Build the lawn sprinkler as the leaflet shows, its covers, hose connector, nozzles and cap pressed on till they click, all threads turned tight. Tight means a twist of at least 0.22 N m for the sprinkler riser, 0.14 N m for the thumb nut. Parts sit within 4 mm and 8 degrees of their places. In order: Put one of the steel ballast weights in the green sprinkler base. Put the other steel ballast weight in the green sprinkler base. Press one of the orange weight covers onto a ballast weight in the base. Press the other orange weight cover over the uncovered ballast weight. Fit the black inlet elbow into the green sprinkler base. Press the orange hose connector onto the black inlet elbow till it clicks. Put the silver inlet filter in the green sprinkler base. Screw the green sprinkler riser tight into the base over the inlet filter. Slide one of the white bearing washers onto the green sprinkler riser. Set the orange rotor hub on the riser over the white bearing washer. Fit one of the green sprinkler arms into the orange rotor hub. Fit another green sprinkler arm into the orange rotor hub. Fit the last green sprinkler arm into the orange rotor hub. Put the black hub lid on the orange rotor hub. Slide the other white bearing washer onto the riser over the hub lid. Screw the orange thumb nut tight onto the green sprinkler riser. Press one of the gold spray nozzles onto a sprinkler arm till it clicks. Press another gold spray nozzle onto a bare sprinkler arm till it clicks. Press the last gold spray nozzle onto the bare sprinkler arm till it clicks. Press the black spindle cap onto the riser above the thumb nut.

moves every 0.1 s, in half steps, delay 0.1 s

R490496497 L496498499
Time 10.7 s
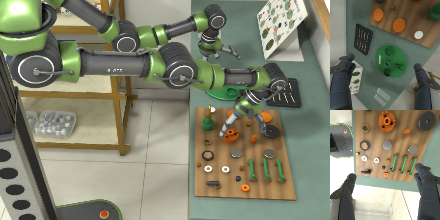C544 R563767502500600500598500520126t500425646i512574647m488574647e503679481 L554766595547588509414548483126t500575645i512426647m488426647e458719575

R490490497 L498492499
R490476497e500482500 L498478499e506476502
R491456495e502456501 L498458499e506458502
R491442495e504438501 L498444499e506442502
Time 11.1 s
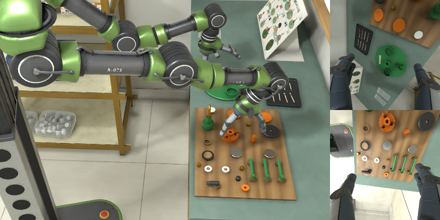C544 R564765502500600500598500520126t500425646i512574647m488574647e503678481 L554764595547588509414548483126t500575645i512426647m488426647e458719575

R489438495e504434501 L496440499e506440502
R488444497e496458499 L496448499e506442502
R490462497e492486498 L496464499e504454501
hold
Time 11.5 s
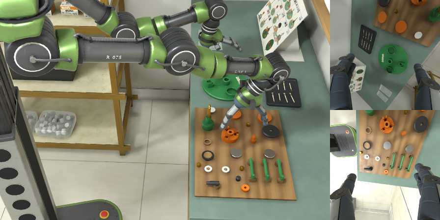C544 R563756501500600500598500520126t500425646i512574647m488574647e504667481 L554755595547588509414548483126t500575645i512426647m488426647e458710575

hold
hold
hold
hold
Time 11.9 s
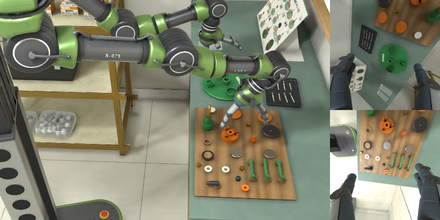C544 R563755501500600500598500520126t500425646i512574647m488574647e503668481 L554754595547588509414548483126t500575645i512426647m488426647e458708575

hold
B501501501
B505505503
R490496497 B511512507
B519520512
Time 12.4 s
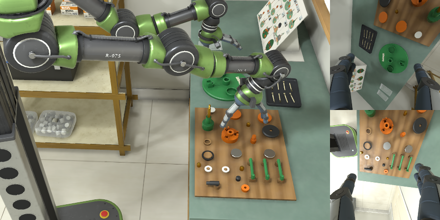C544 R564755502500600500598500520126t500425646i512574647m488574647e503667482 L554754595547588510414548483126t500575645i512426647m488426647e459708576

B526528517
B533536521
B538542524
B542546527
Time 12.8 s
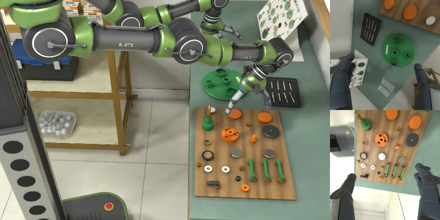C544 R571755522500600500597500524126t500425646i512574647m488574647e511668500 L558754615546588512415548479126t500575645i512426647m488426647e463707592

B545549529
L495496497 B546551530
B547552530
B546551530
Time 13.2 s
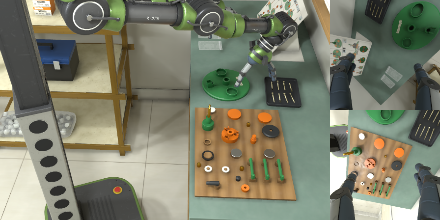C544 R583755561500600500595500532126t500425646i512574647m488574647e525668533 L562754653545588515417548472126t500575645i512426647m488426647e469708621

B545550530
B542547528
B538542525
B533536521
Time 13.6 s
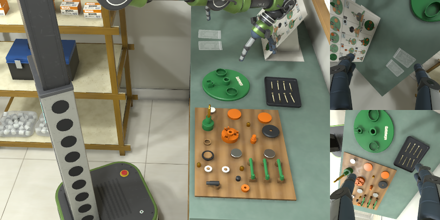C544 R591755603500600500592500540126t500425646i512574647m488574647e536668569 L563754692544588519419548465126t500575645i512426647m488426647e473708652

B528529518
B521522514
B513514509
B506507504
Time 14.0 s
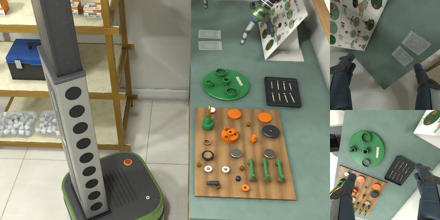C544 R595755629500600499589500545126t500425646i512574647m488574647e542668592 L561754716543588521421548460126t500575645i512426647m488426647e474708671

hold
hold
hold
hold
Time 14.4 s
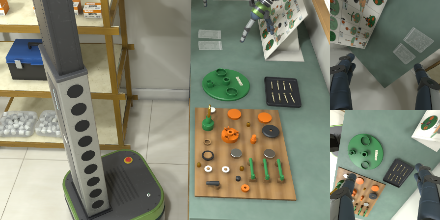C544 R595755631500600500589500545126t500425646i512574647m488574647e542668595 L561754718543588522422548460126t500575645i512426647m488426647e474708674

hold
hold
hold
hold
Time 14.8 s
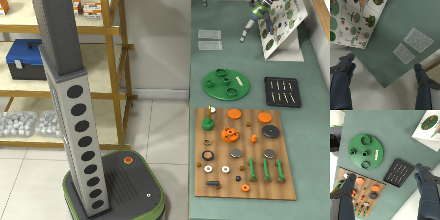C544 R595755632500600500589500545126t500425646i512574647m488574647e542668595 L561754719542588522422548460126t500575645i512426647m488426647e474708674

hold
hold
hold
hold
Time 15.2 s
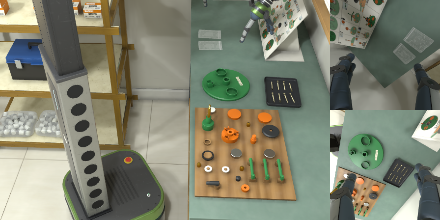C544 R595755631500600500589500545126t500425646i512574647m488574647e542668595 L561754719543588522422548460126t500575645i512426647m488426647e474708674

hold
R494500492502498501500
R498510483506492500500
R505526466512482501500e500538475
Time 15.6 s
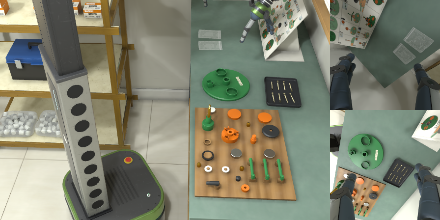C544 R595755632500600500589500546126t500425646i512574647m488574647e542668595 L561754719542588522422548460126t500575645i512426647m488426647e474708674

R512544447518472503500e496556460
R513558429524462504500e492578444
R509568413528456505500e489588435
R501570403529450506500e484590429
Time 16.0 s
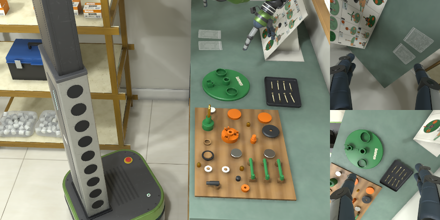C544 R598761625498600508582497557126t500425646i512574647m488574647e542676590 L561754719543588522422548460126t500575645i512426647m488426647e474708674

R490568398527450507500e476584429
R481560400523452506500e476574436
R476548411519458505500
R476536429515466506500
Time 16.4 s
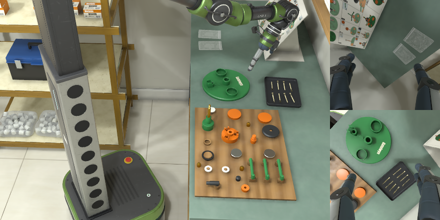C544 R598773610489597522564489576126t500425646i512574647m488574647e538692578 L561754718543588522422548460126t500575645i512426647m488426647e474708674

R480522451509476505500
hold
hold
hold
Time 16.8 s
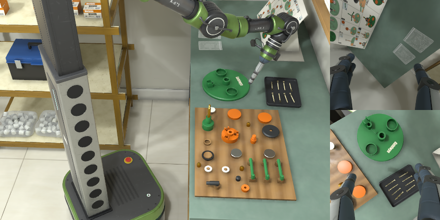C544 R595778601483595527551485585126t500425646i512574647m488574647e535699572 L561754718543588522422548460126t500575645i512426647m488426647e474708674

hold
hold
hold
R494496498
R492494498
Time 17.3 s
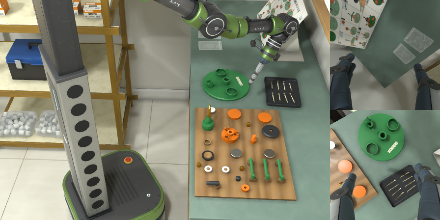C544 R595778600482595527551486585126t500425646i512574647m488574647e535699572 L561754718543588522422548460126t500575645i512426647m488426647e474708674

hold
R492496498
hold
hold
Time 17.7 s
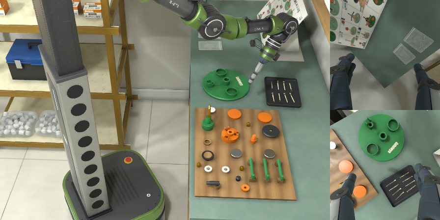C544 R594778600483595526551486585126t500425646i512574647m488574647e534700571 L561754718542588522422548460126t500575645i512426647m488426647e474708674

hold
R491506473501486496500t500505500i500495500m500495500 L476512483511504499500t500495500i500505500m500505500
R485514446503472490500t500512500i500488500m500488500 L453526467524508496500t500488500i500512500m500512500
R474522410504458486500t500511500i500489500m500489500 L418540445535514495500t500488500i500512500m500512500
R462520386503452480500t500511499i500490499m500490499 L392540434538518491500t500489500i500511500m500511500
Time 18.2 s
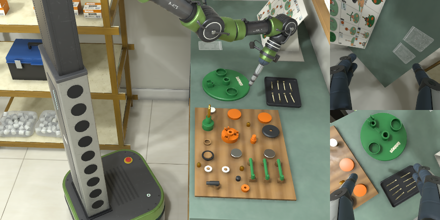C544 R594779597482595526545485588120t500431646i512568647m488568647e531704569 L559756717543587525421550464121t500569646i512432647m488432647e471711671

R452514369500456475500t500511499i500489499m500489499 L374538429535520493500t500489500i500511500m500511500
R443506367500466471500t500511500i500489500m500489500 L367536431529522493500t500489500i500511500m500511500
R436502367504484464500t500512500i500488500m500488500 L364534436523526498500t500489500i500511500m500511500
R431500372511504459500t500513500i500487500m500487500 L366532437516528500500t500489500i500511500m500511500
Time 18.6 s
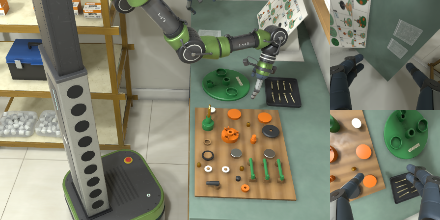C544 R588782577488596524520479596091t500445645i512553646m488553646e514720559 L540762706550578536421559483091t500555646i512446647m488446647e447727657

R429502373519526460500t500512500i500488500m500488500 L366530437512530503500t500489500i500511500m500511500
R430506376524544465500t500512500i500488500m500488500 L366528435509532505500t500489500i500511500m500511500
R437508373516554473500t500510499 L369528432504534507500t500493500i500506500m500506500
R444506371502554484500t500502500i500498500m500498500 L370528430502536509500t500490498i500508499m500508499
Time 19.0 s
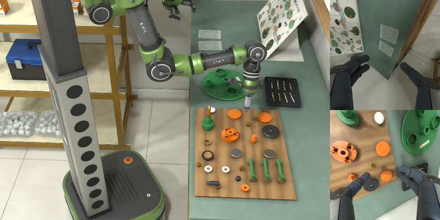C544 R577783557512594532523466591062t500460646i512539647m488539647e488730548 L519767695556576534419559502065t500542646i512459647m488459647e422733647

R450502371487550494500t500507499i500494499m500494499 L375530427497538512500t500497500i500503500m500503500
R454498372474544503500t500520495i500484497m500484497 L375530427494540515500t500491498i500508499m500508499
R458496379466540512500t500506500i500495500m500495500 L377532425491542518500t500477494i500518496m500518496
R465494391462538517500t500493501i500504501m500504501 L378532424488544520500t500495499i500504499m500504499
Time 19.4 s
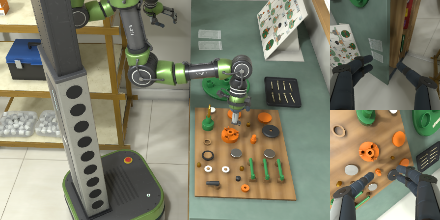C544 R569783535527593524546466582042t500471644i512530646m488530646e477732546 L498772683557579521418554519051t500534645i512466646m488466646e400731639

R473494414466532520500 L378532424486544521500t500508502i500495501m500495501
R482496437472524519500t500493501 L377534425484546523500i500491502m500491502
R490498462482514514500 L376534429483548526500
L376532431481550526500
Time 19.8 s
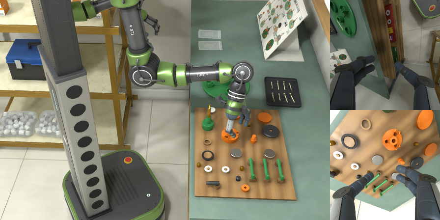C544 R564783519520598501563486576050t500466645i512533647m488533647e479732545 L478778670550586502419546536046t500532645i512469646m488469646e383726632

L375530435480550528500
L372528437481548526500
L370528436483546526500
L373528433483542524500
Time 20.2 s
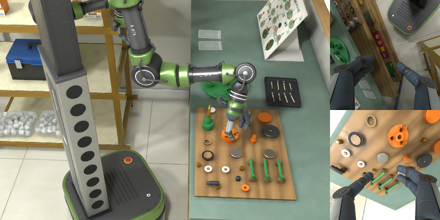C544 R563783516517599497566491575051t500465645i512534647m488534647e480732544 L457783659534592480425539554050t500534645i512467646m488467646e373719625

L383528433484538521500
L395526436485532519500
L417520449488524513500
L438514462491516510500
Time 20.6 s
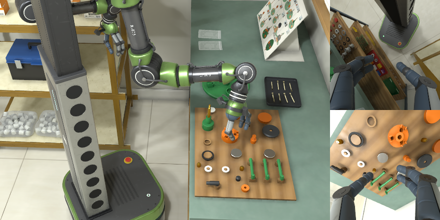C544 R563783516517599497566491575051t500465645i512534647m488534647e481732545 L437788647516592466434536566050t500534645i512467646m488467646e363712620

L462508479
L482504491497504503500
hold
hold
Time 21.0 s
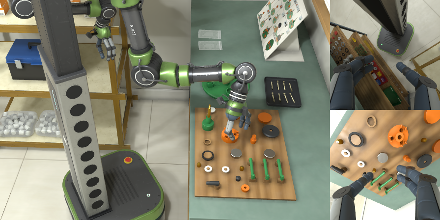C544 R563783516517599497566491575051t500465645i512534647m488534647e481732544 L429790642510592461438536569050t500534645i512467646m488467646e358708621

hold
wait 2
R501500502
hold
hold
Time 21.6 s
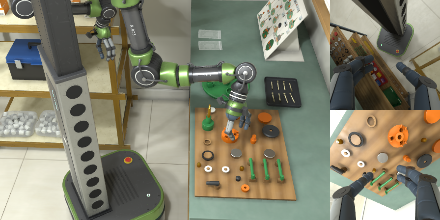C544 R563783516517599497566491575051t500465645i512534647m488534647e481732544 L429790642509592461438536569050t500534645i512467646m488467646e358708621

R500500500
hold
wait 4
R501524498500498506500
R503550497503496513500
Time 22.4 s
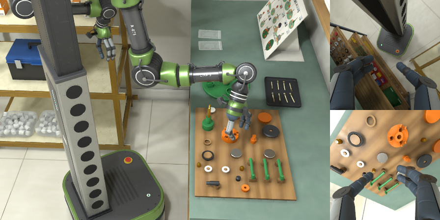C544 R564783516517599497566491575051t500465645i512534647m488534647e481732544 L429790642509592461438536569050t500534645i512467646m488467646e358708621

R505576495503494519500
R505586495504494524500
R505578497503494521500
R503562497502496517500
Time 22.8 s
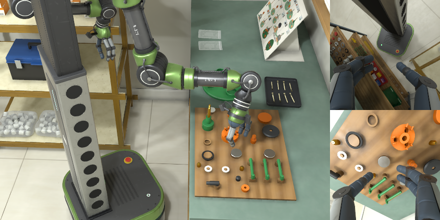C544 R564793516508600499564496577051t500465645i512534647m488534647e486731544 L429790642509592461438536569050t500534645i512467646m488467646e358708621

R501536498502496509500
hold
hold
hold
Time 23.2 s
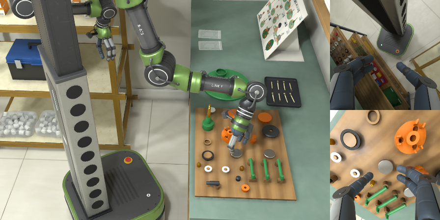C544 R565802515500600500562500578051t500465645i512534647m488534647e492729543 L429790642509592461438536569050t500534645i512467646m488467646e358708621

L498500499
hold
hold
hold
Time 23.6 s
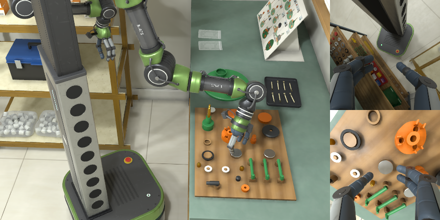C544 R565801515500600500562500578051t500465645i512534647m488534647e492729543 L429790642509592461438536569050t500534645i512467646m488467646e358708621

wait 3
R499520502
R499538502
R499550502
R498546499
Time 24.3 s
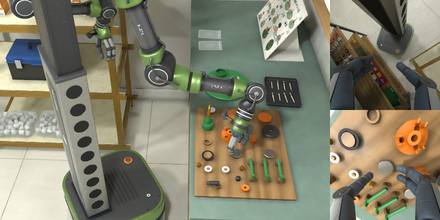C544 R565804515500600500562500578051t500465645i512534647m488534647e493729543 L429790642509592461438536569050t500534645i512467646m488467646e358708621

R498536499
R498526499
R498514499
hold
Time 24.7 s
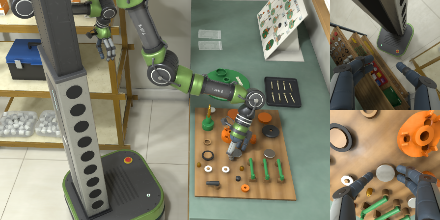C544 R565811515500600500562500578051t500465645i512534647m488534647e495729542 L429790642509592461438536569050t500534645i512467646m488467646e358708621

hold
R498500501t500504500i500496500m500496500
Rt500505500i500495500m500495500
Rt500505500m500495500
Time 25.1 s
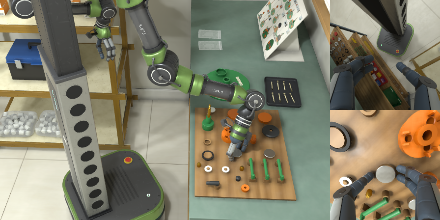C544 R565812515500600500562500578048t500467645i512533647m488532647e495728542 L429790642509592461438536569050t500534645i512467646m488467646e358708621

Rt500505500i500495500m500495500
Rt500505500i500495500m500495500
Rt500505500i500495500m500495500
R500502500t500499500i500495500m500495500
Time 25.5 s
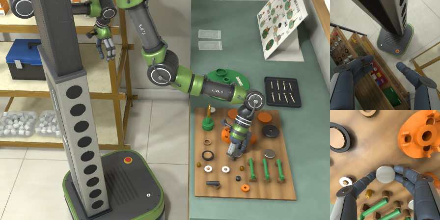C544 R565812515500600500562500578038t500473646i512527647m488527647e495729542 L429790642509592461438536569050t500534645i512467646m488467646e358708621

Rt500504499i500497499m500497499
Rt500512497i500492498m500491498
Rt500521493i500487496m500486496
Rt500522492i500485495m500484495
Rt500521492i500483495m500483495
hold
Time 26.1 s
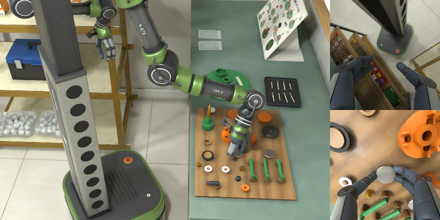C544 R565812516500600500562500578034t500475645i512526646m488526646e495728542 L429790642509592461438536569050t500534645i512467646m488467646e358708621

hold
R498488499
R498474499
R499452504
R501436513500498500500
R501428542500490500500
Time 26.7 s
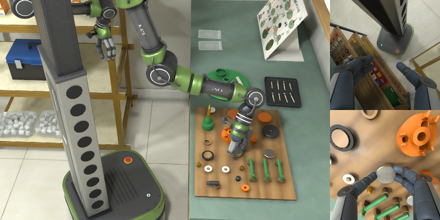C544 R565807516500600500562500578034t500475645i512526646m488526646e494729542 L429790642509592461438536569050t500534645i512467646m488467646e358708621

R503432573500480500500
R507456605500470500500
R506480624499466502500
R508500633500462500500
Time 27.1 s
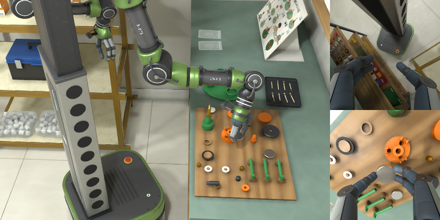C544 R566798528500600500553500585034t500475645i512526646m488526646e490730545 L429790642509592461438536569050t500534645i512467646m488467646e358708622

R509506635500462500500
R509510635502462501500
R509508635502462501500
R507508635502462501500
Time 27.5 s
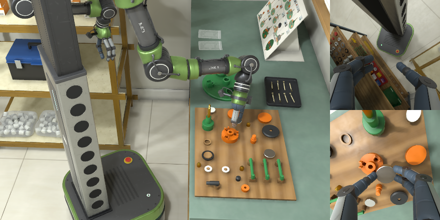C544 R567799550500600499534501594034t500475645i512526646m488526646e489730550 L429790642509592461438536569050t500534645i512467646m488467646e358708622

R508508633502462501500
R508510633502462501500
R510508633502462499500
R507508635502462499500
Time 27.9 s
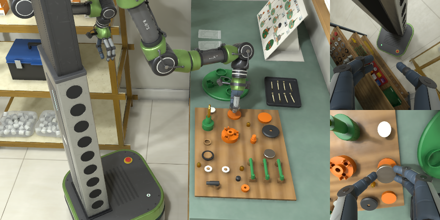C544 R569801572499600499512501599034t500475645i512526646m488526646e493729556 L429790642509592461438536569050t500534645i512467646m488467646e358708622

R508508633502464499500
R506508624500466500500 L498500499
R507506614500468500500
R505504590500474500500
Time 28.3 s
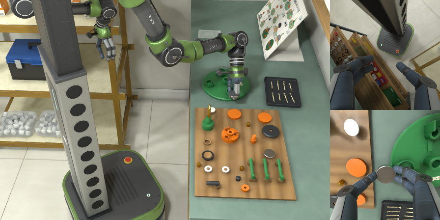C544 R570803593500600499492501600034t500475645i512526646m488526646e498726565 L429790642509592461438536569050t500534645i512467646m488467646e358708622

R503502567502480501500
R500500537
R499498518
R499498504
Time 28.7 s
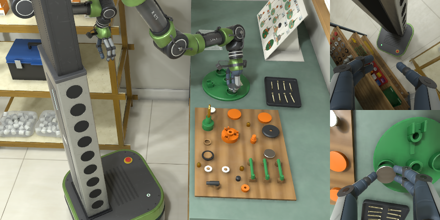C544 R571803604500600499481500598034t500475644i512526646m488526646e502722572 L429790643509591461438536569050t500534645i512467646m488467646e358708621

hold
hold
hold
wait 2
R499496498
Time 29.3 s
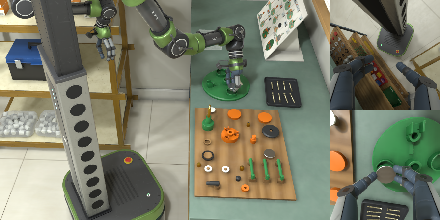C544 R571803605500600500481500598034t500475644i512526646m488526646e502722573 L429790642509591461438536569050t500534645i512467646m488467646e358708621

hold
hold
R499498498
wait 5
R497504497502500499500
R497512497506500500500
R495518497
